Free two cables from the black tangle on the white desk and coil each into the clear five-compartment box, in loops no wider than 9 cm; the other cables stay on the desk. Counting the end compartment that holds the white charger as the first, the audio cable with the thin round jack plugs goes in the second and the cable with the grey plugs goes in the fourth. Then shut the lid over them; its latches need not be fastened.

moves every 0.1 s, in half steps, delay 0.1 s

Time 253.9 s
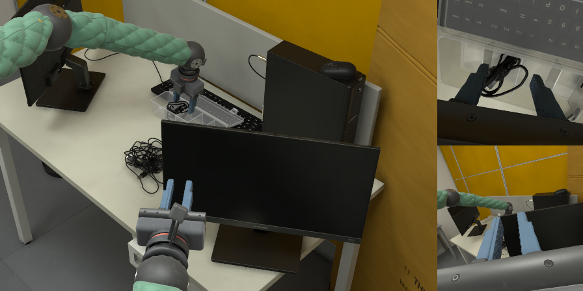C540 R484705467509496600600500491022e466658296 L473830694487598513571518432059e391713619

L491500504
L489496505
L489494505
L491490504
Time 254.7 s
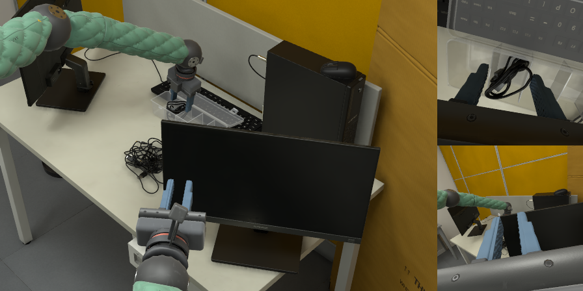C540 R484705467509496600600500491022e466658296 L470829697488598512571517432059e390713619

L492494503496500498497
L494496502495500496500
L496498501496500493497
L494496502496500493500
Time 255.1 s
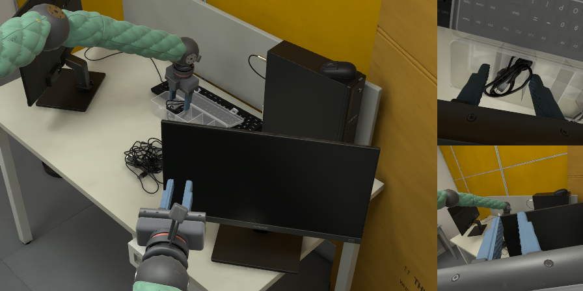C540 R484705467509496600600500491022e466658296 L469829697490599509572514432054e389713619

L494498499497500495497
L495498496497500495500
L498498497495500496497
L496496498495500496500
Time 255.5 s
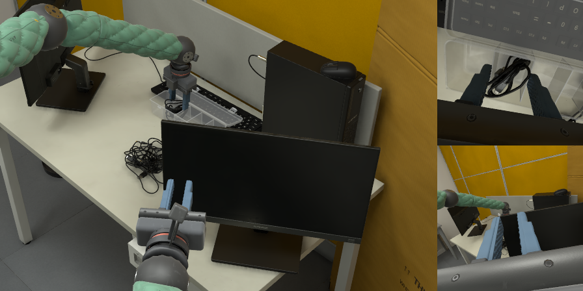C540 R484705467509496600600500491022e466658296 L469830698494600506572508431048e388713619

L498498497497500495497
L498496497498500497500
L498496497498500497497
L498496497498500497500
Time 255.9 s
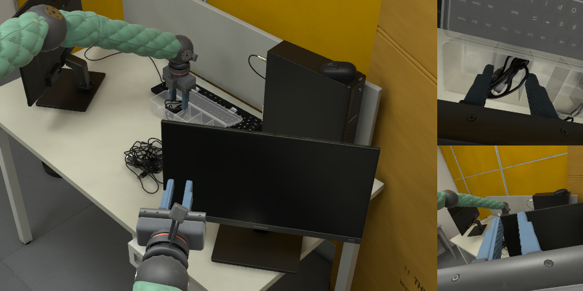C540 R484705467509496600600500491022e466658296 L469830697497600503572504431043e388714620

L498496497498500497497
L499496496498500497500
L498496497498500497497
hold
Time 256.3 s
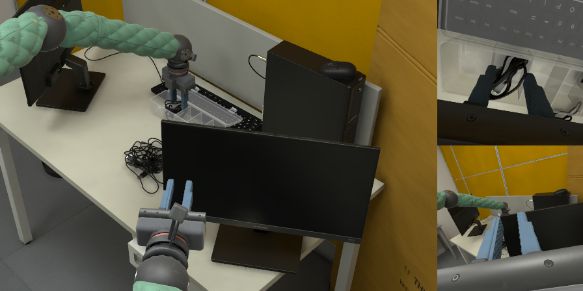C540 R484705467509496600600500491022e466658296 L469830697500600501572501431037e387714620

L499494498499500498497
hold
L498496497500500500497
hold
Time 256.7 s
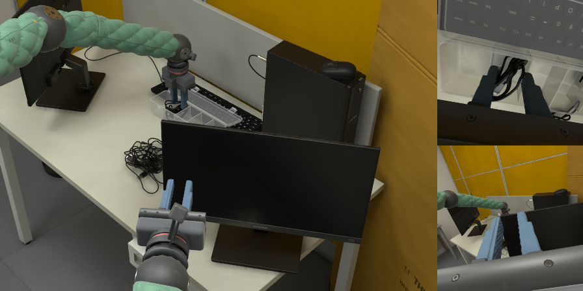C540 R484705467509496600600500491022e466658296 L469830697500600501572500431032e387714620

L496496498500500500497
L496496498
L496498498500498500496
L496500498e532518486
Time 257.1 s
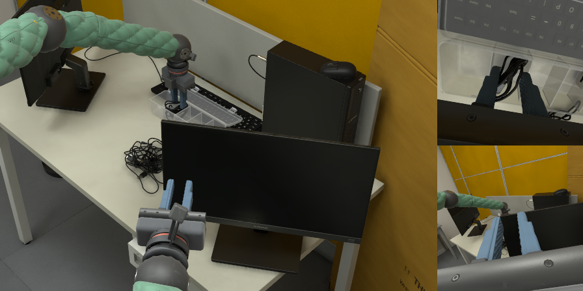C540 R484705467509496600600500491022e466658296 L469830697500600500572500431025e387714619

L496502498500500500496
L498498497500500500500
L497498495500500500496
hold
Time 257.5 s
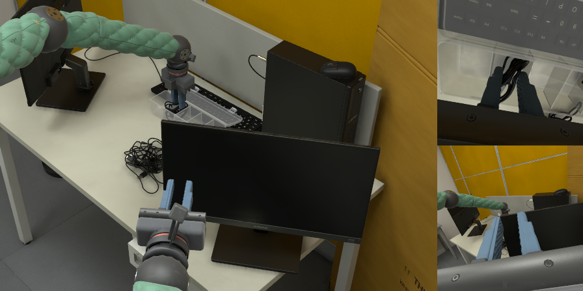C540 R484705467509496600600500491022e466658296 L469831697500600500573500431017e388714619

L496496498500500500496
hold
L498496497500500500497
hold
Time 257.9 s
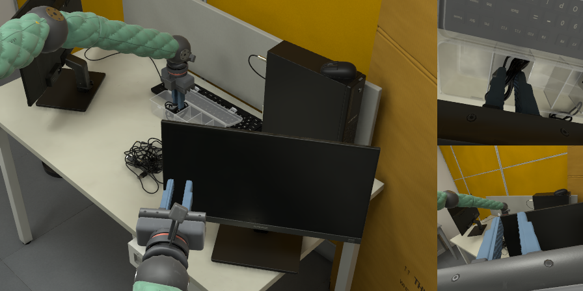C540 R484705467509496600600500491022e466658296 L469831697500600500573500431011e388714619

L498494497500500500497
hold
hold
L499496498500500500497
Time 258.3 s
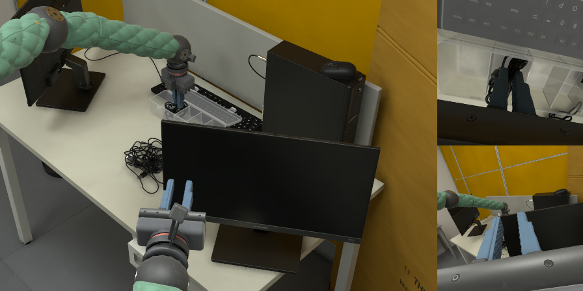C540 R484705467509496600600500491022e466658296 L469831697500600500573500431008e388714619

hold
L498496497
hold
hold
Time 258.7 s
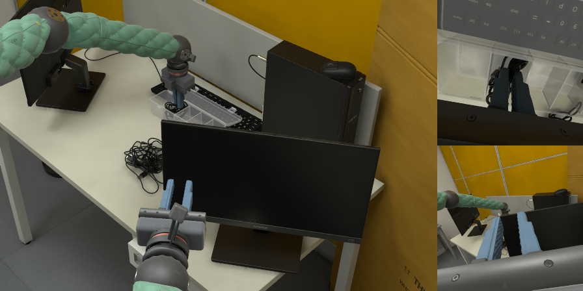C540 R484705467509496600600500491022e466658296 L469831697500600499573500431006e389715619

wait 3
L499496496506490494500
L501496494511478488500
L501496497513474484500
L501496497513474484500
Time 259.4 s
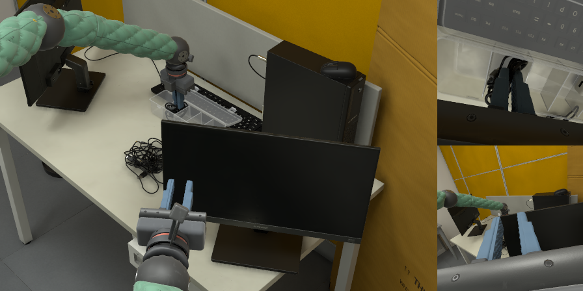C540 R484705468509496600600500491022e466658296 L469832697505600505579499439006e383711621

L502496496513474484500
L502496496512476485500
L501496497506486491500
hold
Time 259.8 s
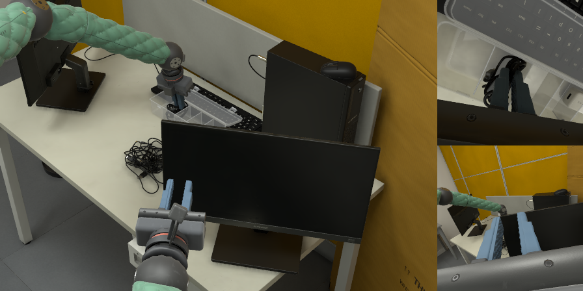C540 R484705467509496600600500491022e466658296 L470832697513598514588495452006e378708623

hold
hold
L498496497
L498500497502500499500
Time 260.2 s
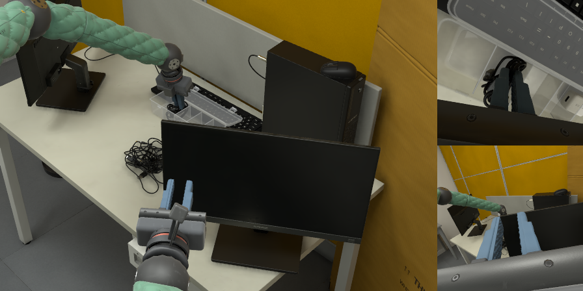C540 R484705468509496600600500491022e466658296 L470832697514598515589495454006e378707623

L499506498503500498500
L499508498502500496500
L499508498502500496500
L499508498503500498500
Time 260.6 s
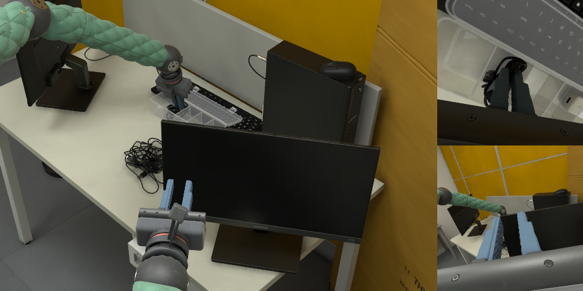C540 R484705467509496600600500491022e466658296 L470833697516597517589494454006e378708623

L499510498503500498500
L499510498502500496500
L498508497502500496500
L498508497503502498500
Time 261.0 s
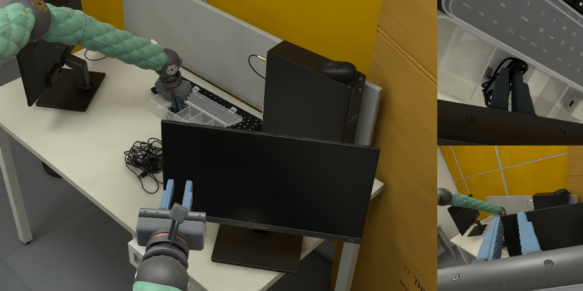C540 R484705467509496600600500491022e466658296 L470836697518597519588493454006e378709623

L499508498503502498500
L499506498
hold
hold
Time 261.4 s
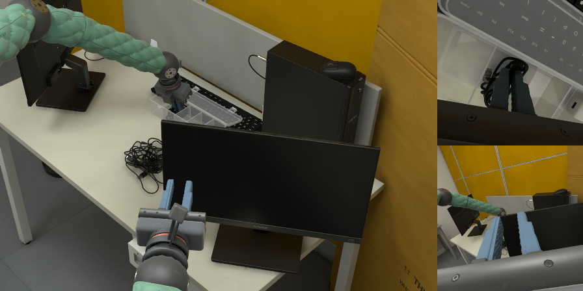C540 R484705467509496600600500491022e466658296 L470837697519596520588493453006e378709622

hold
L496498498500500500505
L496496498500500500507
hold
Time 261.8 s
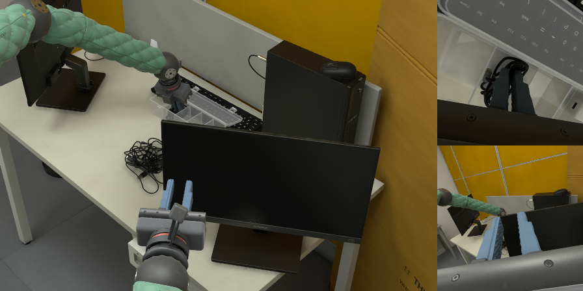C540 R484705467509496600600500491022e466658296 L470837697519596520588493453010e378709622

L498494497499500498506
L498492497
L498490497500498500505
L498488497
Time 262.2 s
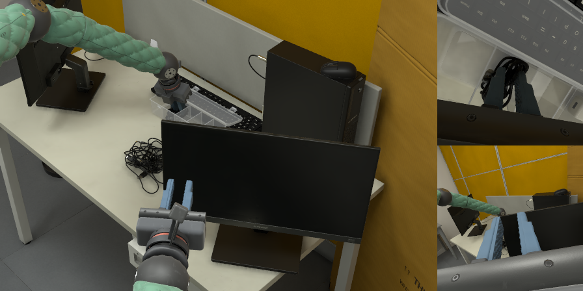C540 R484705468509496600600500491022e466658296 L470837697519596520588492453015e378709623

L498486497499500498505
L498484497
L497482495500502500500
L497480495499504503500
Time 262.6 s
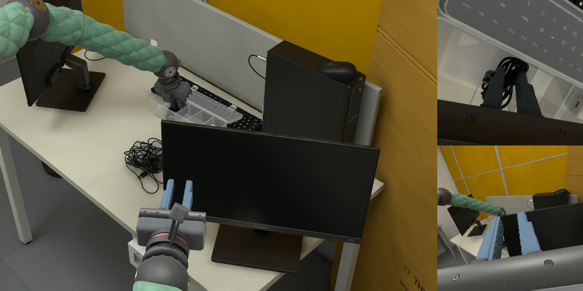C540 R484705467509496600600500491022e466658296 L470836697519596520588493453017e376707623

L495478496497504502500
L495476496497504502500
L495476496498504504505
L498476497498504504500
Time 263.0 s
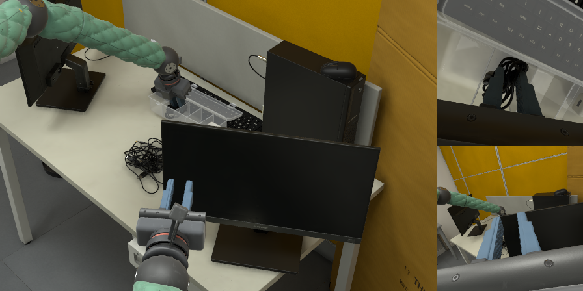C540 R484705467509496600600500491022e466658296 L469832696517597518587494450018e375706624

L497476495497506502500
L497472495494508506500
L497472495492512510500
L499472496489516512500
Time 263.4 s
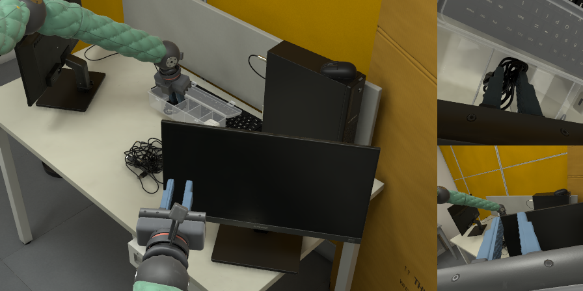C540 R484705467509496600600500491022e466658296 L469828696514598515585496447019e375705624

L497470499485520514500
L497468499484522515500
L496470498485520514500
L498480497491512508500
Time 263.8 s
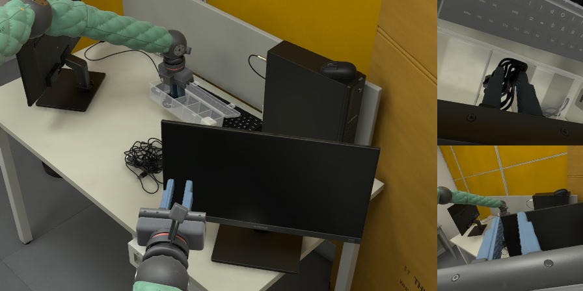C540 R484705468509496600600500491022e466658296 L469823696503600502575499434020e381707622

L496488498
hold
hold
hold
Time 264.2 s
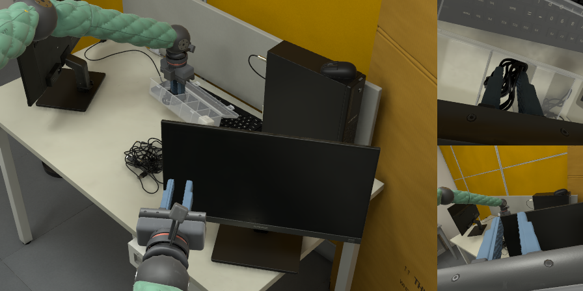C540 R484705467509496600600500491022e466658296 L469821696500600500573500432020e382707622

L499500498504496495500
L501508497509490492500
L498510497510486489500
L499508496510486489500
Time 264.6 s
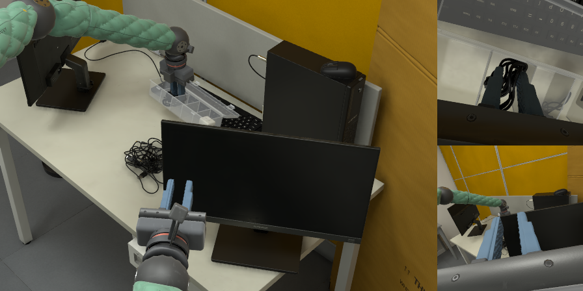C540 R484705467509496600600500491022e466658296 L469823696504600504576500435020e379706623

L498508497510486489500
L499510496510486489500
L499508498507486488500
L499506498508488490500
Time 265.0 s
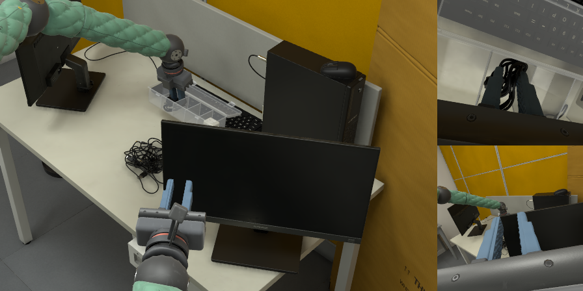C540 R484705467509496600600500491022e466658296 L469827696511599512583498444020e376705624

L499508498506492491500
L501508497504494492500e518512495
L501508497502496496500
L502506499502496496500
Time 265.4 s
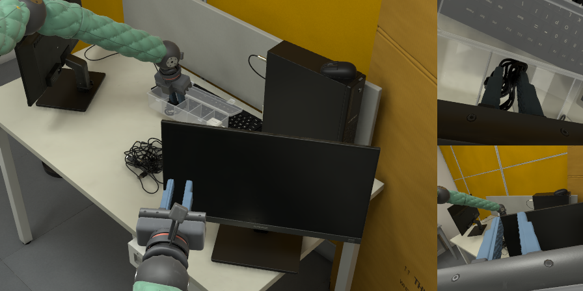C540 R484705467509496600600500491022e466658296 L469829696515598516586496448020e375705624

L499510498502496496500
L497508499502496496500
hold
hold
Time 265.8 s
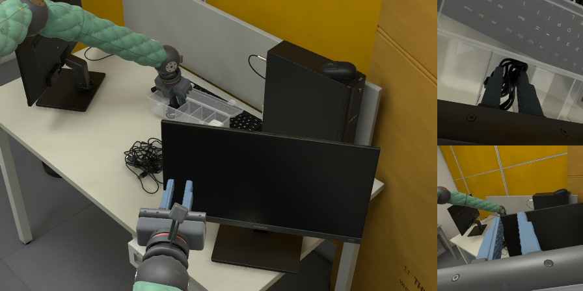C540 R484705467509496600600500491022e466658296 L470832696517597519587494451020e376706623

hold
L501490497
L501486494
L503486493502502499500
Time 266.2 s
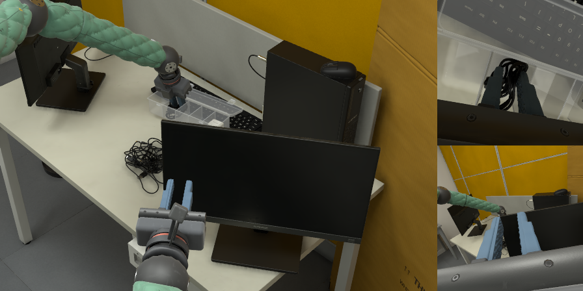C540 R484705467509496600600500491022e466658296 L470832696517597519587494451020e376706623

L503486491503506498500
L504488488504510499500
L506490487504512499500
L507492486504512499500
